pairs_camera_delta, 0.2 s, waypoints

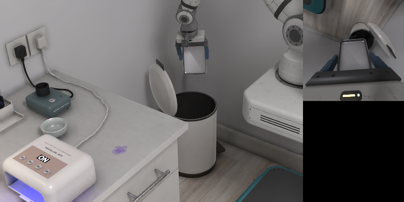R 176 -185 2091, 19 68 71, -97 2 24, 99. Camera 1656, -6 -84 -54

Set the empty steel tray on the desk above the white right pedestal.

position x=-11 y=-3 z=-56 rotation rx=-7.3 ry=+1.3 rz=+3.4 grip=-10
